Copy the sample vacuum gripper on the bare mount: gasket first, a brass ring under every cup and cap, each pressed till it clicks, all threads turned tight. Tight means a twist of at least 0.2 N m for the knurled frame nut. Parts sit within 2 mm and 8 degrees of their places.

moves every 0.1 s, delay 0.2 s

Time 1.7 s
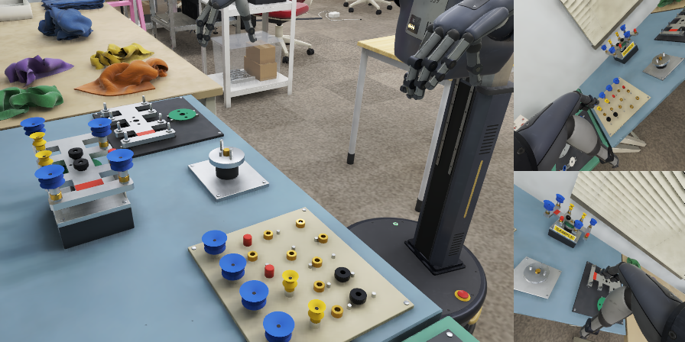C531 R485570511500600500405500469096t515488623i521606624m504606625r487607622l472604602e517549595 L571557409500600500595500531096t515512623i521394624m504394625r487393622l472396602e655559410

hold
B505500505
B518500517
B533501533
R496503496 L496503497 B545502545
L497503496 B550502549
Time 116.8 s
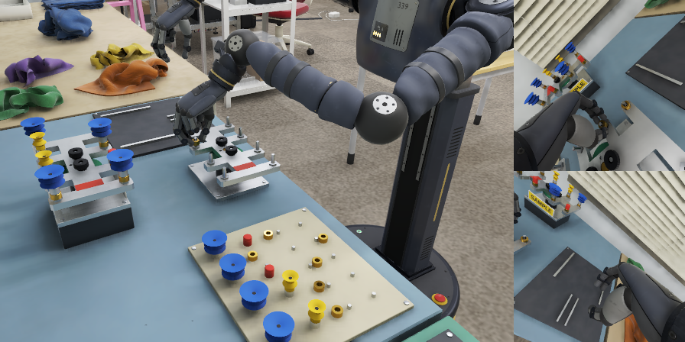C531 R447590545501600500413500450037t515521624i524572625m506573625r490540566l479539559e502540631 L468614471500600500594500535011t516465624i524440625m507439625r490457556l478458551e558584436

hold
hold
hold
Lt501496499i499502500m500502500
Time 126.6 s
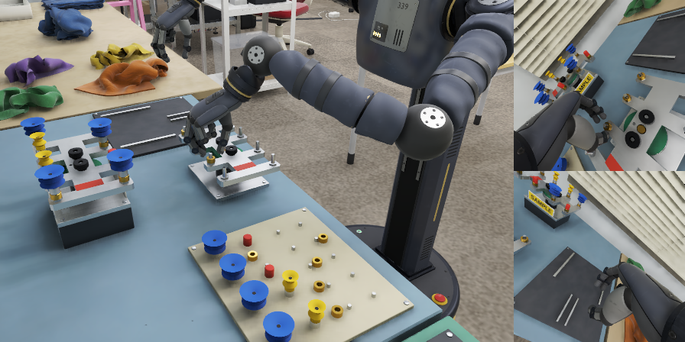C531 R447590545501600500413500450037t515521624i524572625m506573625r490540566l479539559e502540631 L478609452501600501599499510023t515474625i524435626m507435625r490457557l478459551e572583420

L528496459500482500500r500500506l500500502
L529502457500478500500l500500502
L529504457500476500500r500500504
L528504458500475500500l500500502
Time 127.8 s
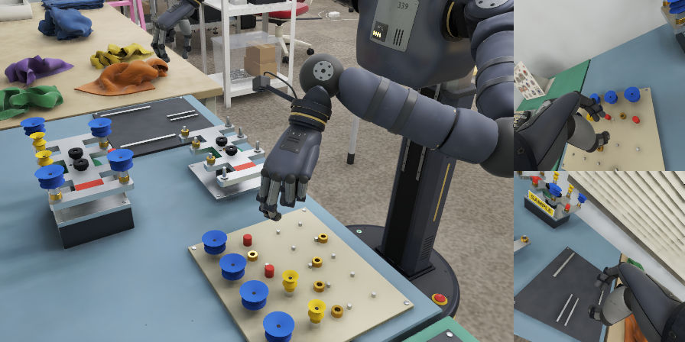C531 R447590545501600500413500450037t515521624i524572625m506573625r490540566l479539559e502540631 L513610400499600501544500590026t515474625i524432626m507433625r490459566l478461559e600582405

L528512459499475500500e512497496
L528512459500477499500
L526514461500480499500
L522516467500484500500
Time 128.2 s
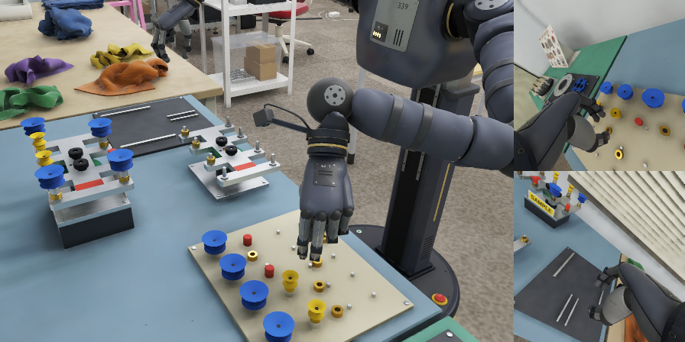C531 R447590545501600500413500450037t515521624i524572625m506573625r490540566l479539559e502540631 L525615382499600500506500600026t515474625i524432626m507433625r490459566l478461559e606582404

L517517475500488500500
L511516485499492500500
L505515493499496500500
L501510499
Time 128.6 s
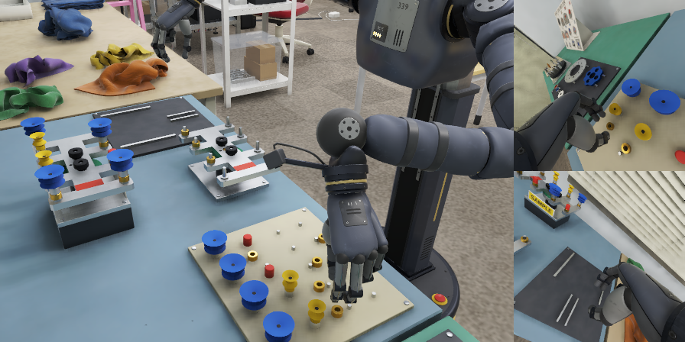C531 R447590545501600500413500450037t515521624i524572625m506573625r490540566l479539559e502540631 L533622369500600501484499599026t515474625i524432626m507433625r490459566l478461559e609583404

hold
hold
hold
hold
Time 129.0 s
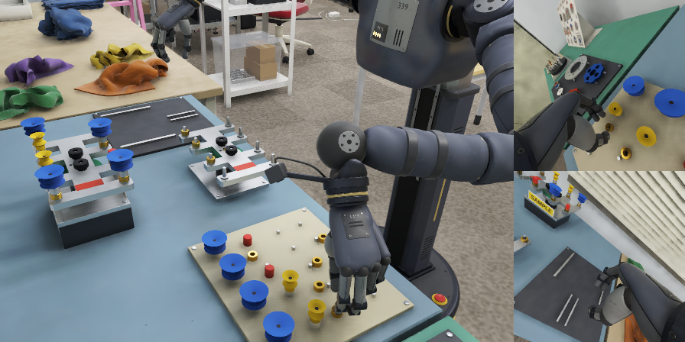C531 R447590545501600500413500450037t515521624i524572625m506573625r490540566l479539559e502540631 L534625368500600500482500598026t515474625i524432626m507433625r490459566l478461559e610585404

L499508500
L498516500500500499500
L499518500
L500514500
L500508500
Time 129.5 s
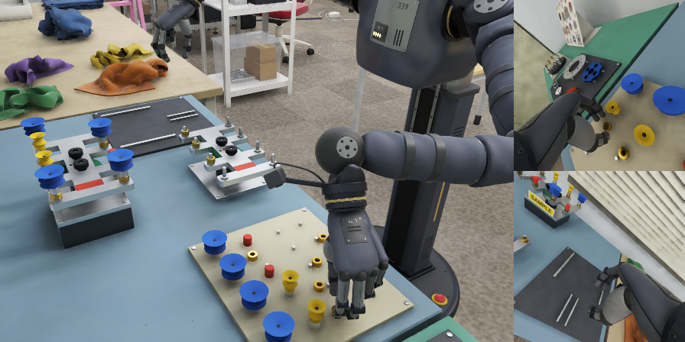C531 R447590545501600500413500450037t515521624i524572625m506573625r490540566l479539559e502540631 L534629369500600500482500598026t515474625i524432626m507433625r490459566l478461559e609586405

hold
Li500500499
Li499500499
Lt501495500i500506500m500504500
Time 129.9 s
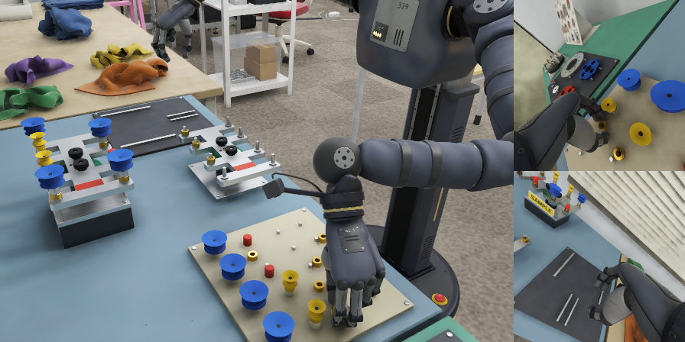C531 R447590545500600500413500450037t515521624i524572625m506573625r490540566l479539559e502540631 L533632368500600500482500598026t515474625i524432626m507433625r490459566l478461559e609587406

Lt501495500i500504500m500505500
Lt501495500i500505500m500505500
L501503499t501494500i500505500m500505500
Lt501494500m500505500
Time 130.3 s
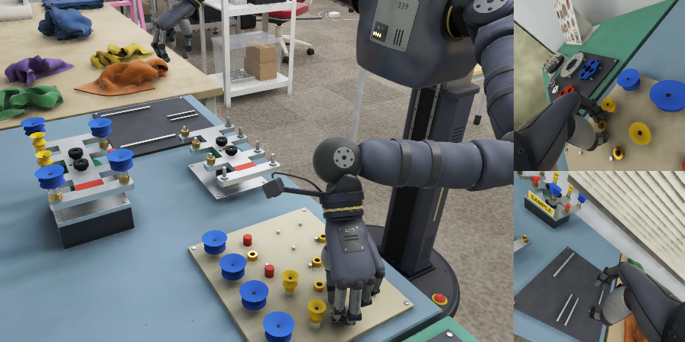C531 R447590545500600500413500450037t515521624i524572625m506573625r490540566l479539559e502540631 L533632369500600500482500598019t515471625i524437625m507437625r490459566l478461559e609587406

L501503499t500493499i500505500m500505500
Lt500492499i500506500m500505500
Lt500496499i500502500m500501500
Lt501492498i499502499m499502499
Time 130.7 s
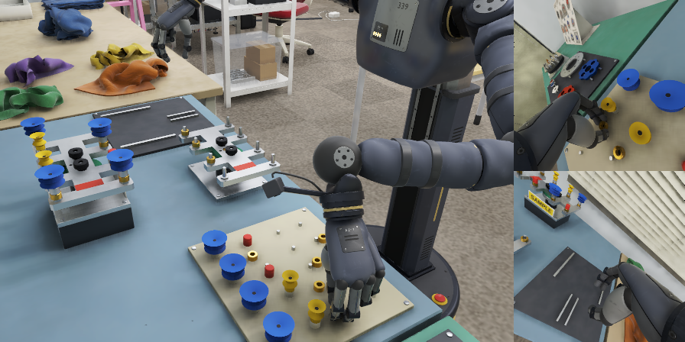C531 R447590545501600500413500450037t515521624i524572625m506573625r490540566l479539559e502540631 L533632369500600500482500598012t515469625i524442626m507442626r490459566l478461559e609587406

Lt501487496i498503498m499504497r500500497l501500497
hold
L501501499i499505498m500505498
L501499499r499500497l501499498
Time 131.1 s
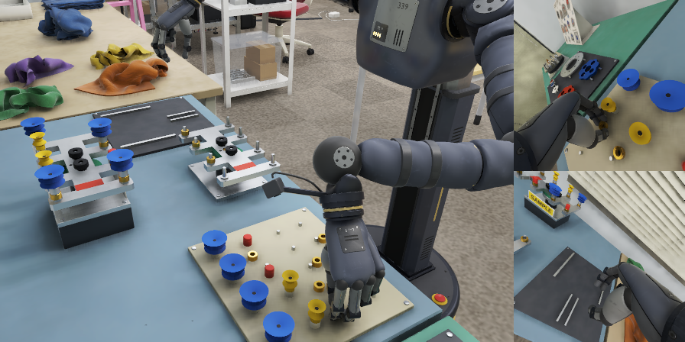C531 R447590545501600500413500450037t515521624i524572625m506573625r490540566l479539559e502540631 L533632369500600500482500598010t515468625i524442626m506442625r491459564l479461558e609587406

L500496499i499506498m500506498l501499498
L500491500
L500484501r500499497l500500498e501491496
L499479503500501500500
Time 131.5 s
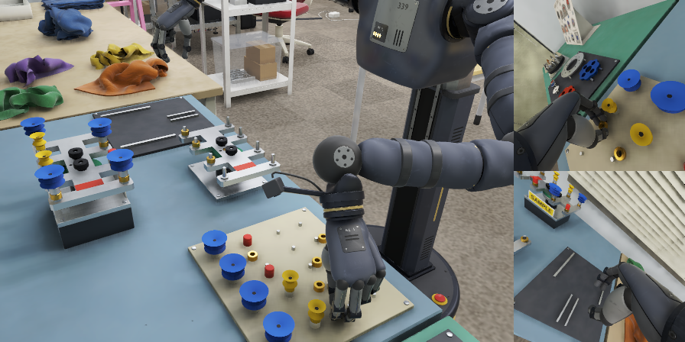C531 R447590545501600500413500450037t515521624i524572625m506573625r490540566l479539559e502540631 L533631368500600500482500598010t515467625i524442625m506442626r490459561l479460555e609587405

L492474512500506500500r500499497l500500498
L483471523500511500500
L477475533500515500500
L473481539501518500500r500499498l500499499
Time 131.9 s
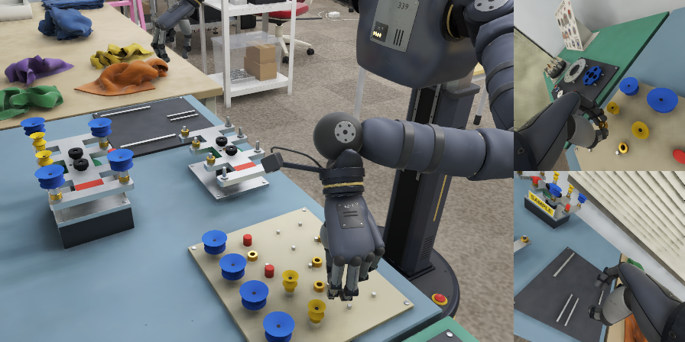C531 R447590545500600500413500450037t515521624i524572625m506573625r490540566l479539559e502540631 L531621372500600500488500599010t515467625i524442625m506442626r490458558l479460553e609583404

L472486541501520500500
L471487542500521500500
L471489542500523500500e484498503
L471490542500523500500e483497503
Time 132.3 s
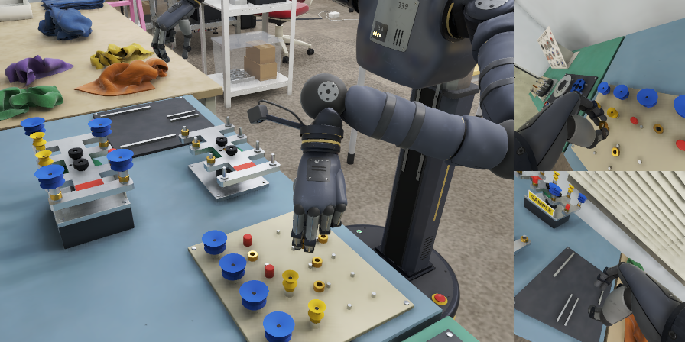C531 R447590545501600500413500450037t515521624i524572625m506573625r490540566l479539559e502540631 L520613389500600500515500599010t515467625i524442625m506442626r490458556l478459551e603583405

L471491542501523500500e481498505
L471492543501523500500e479500507
L471493543501523501500e479500508
L471495543500522501500e478500509
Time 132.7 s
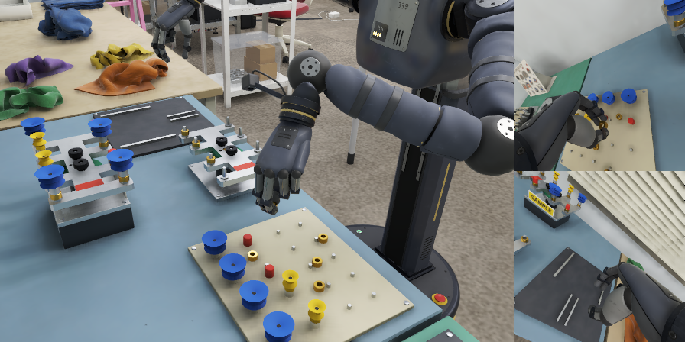C531 R447590545500600500413500450037t515521624i524572625m506573625r490540566l479539559e502540631 L507609407501600500548500588010t515467625i524442625m506442626r490458556l478459551e595582407

L471495542500520500500e475499511
L472497541501517500500e475500512
L475498536501514501500
L479499530500511501500
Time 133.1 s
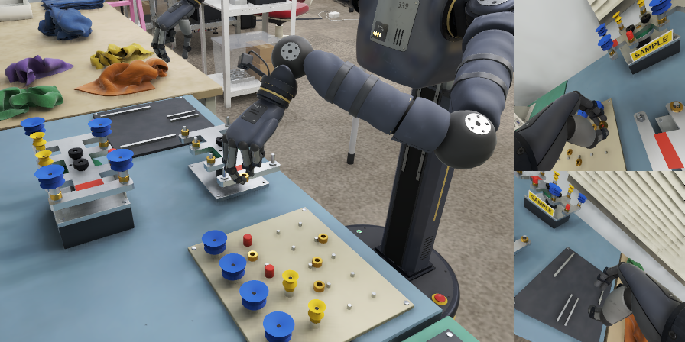C531 R447590545500600500413500450037t515521624i524572625m506573625r490540566l479539559e502540631 L495607426501600500573499568010t515467625i524442625m506442626r490458556l478459551e585582411

L485502521500506500500t500490497r500499500l500499499
L491505513500502500500
L496504506
hold
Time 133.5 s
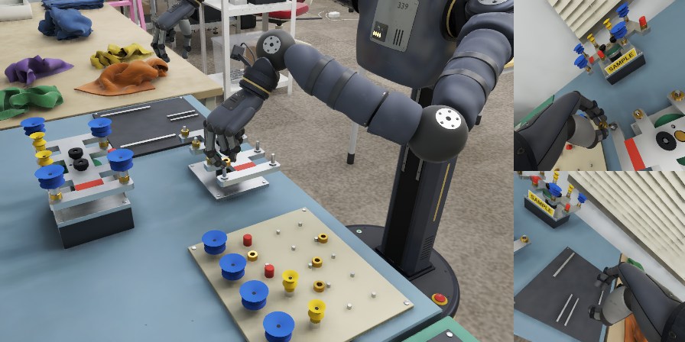C531 R447590545501600500413500450037t515521624i524572625m506573625r490540566l479539559e502540631 L487607438501600500581499558010t515467625i524442625m506442626r490457556l478458551e576582416

hold
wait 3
L500502500
L500503500
L500504500
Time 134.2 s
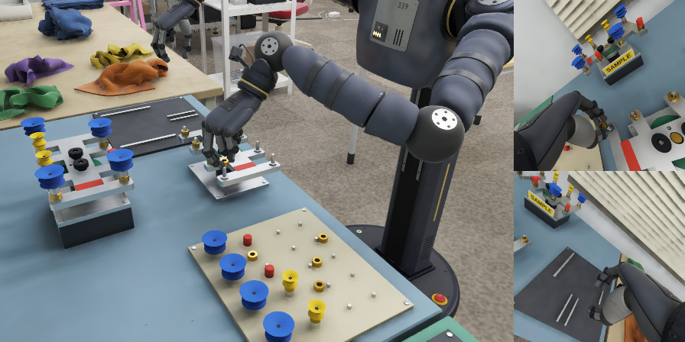C531 R447590545501600500413500450037t515521624i524572625m506573625r490540566l479539559e502540631 L486608439500600500582500558010t514467625i524442625m506442626r490457556l478458550e575583417

L500505500
L500506500
L500506500
L501505500
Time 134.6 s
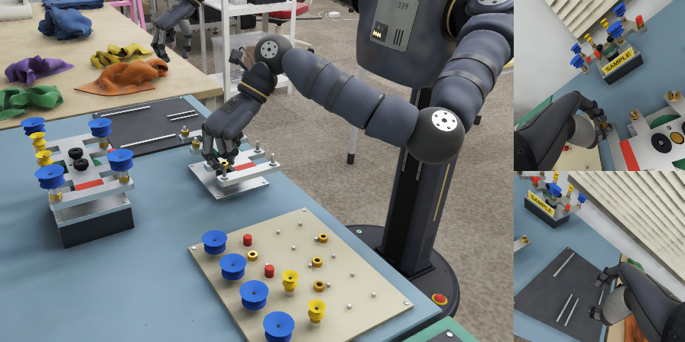C531 R447590545501600500413500450037t515521624i524572625m506573625r490540566l479539559e502540631 L486610439500600500582500558010t514467625i524442625m506442626r490457556l478458550e575584417

L501505500
L500505500
L500506500
L500505500
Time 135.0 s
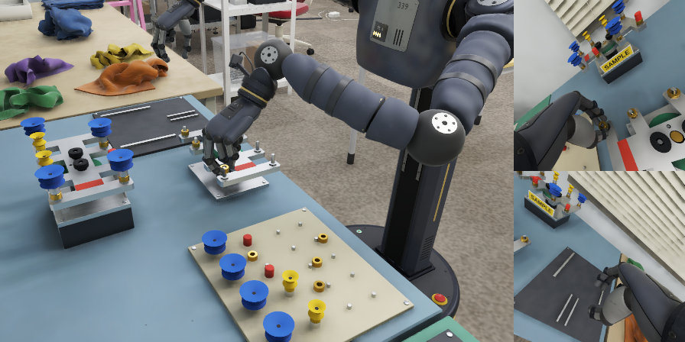C531 R447590545501600500413500450037t515521624i524572625m506573625r490540566l479539559e502540631 L486612439500600500582500558010t514467625i524443625m506442626r490457556l478458550e576585418

L500505499
hold
hold
hold
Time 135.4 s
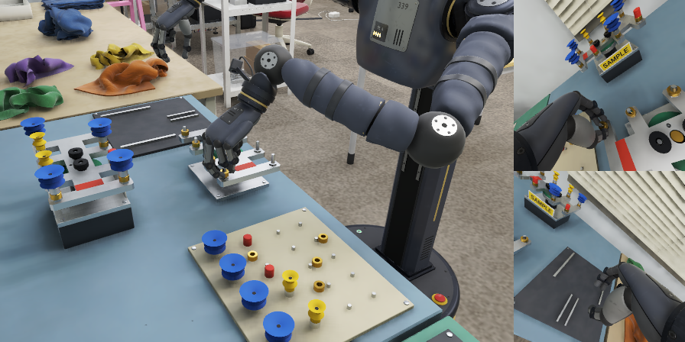C531 R447590545501600500413500450037t515521624i524572625m506573625r490540566l479539559e502540631 L486614439500600500582500558010t514468625i524443625m506442626r490457556l478458550e577586418

Lt500494499i500502500m500503499
Lt500499500i500501500m500501500
L500499500t500501500i500499500m500498500
Lt500502500i500497500m500497500
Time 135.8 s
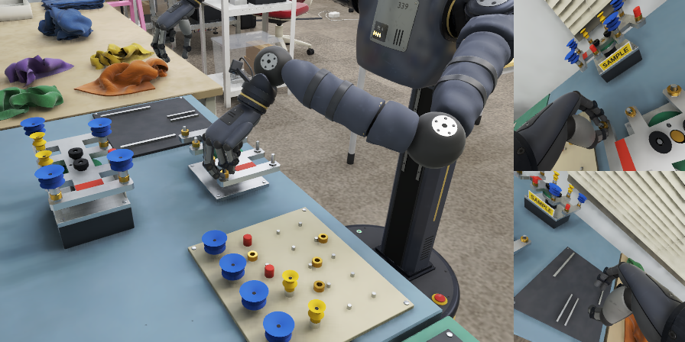C531 R447590545501600500413500450037t515521624i524572625m506573625r490540566l479539559e502540631 L486615439500600500582500558010t514468625i524442626m506442626r490457556l478458550e577586418

Lt500503500i500496500m500496500
Lt500507500i500492500m500492500r500501502l500501501
Lt501504500r500500504l501502505
Lt501501499r500501504l500501504
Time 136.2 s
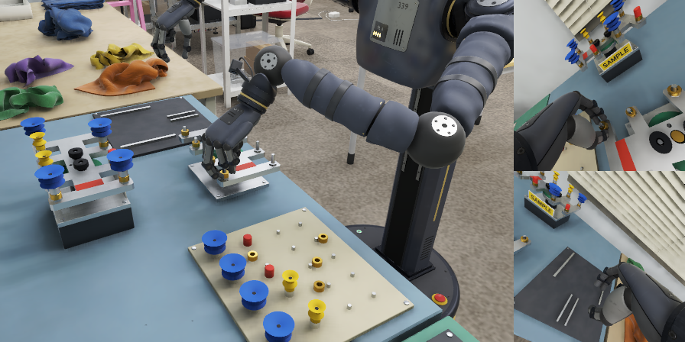C531 R447590545501600500413500450037t515521624i524572625m506573625r490540566l479539559e502540631 L486614439500600500581500558016t514471625i524440626m506439626r490457556l478458550e577586418

Ll501502504
Lr500503504l501501504
Lr500502504l501501504
Lr500501505
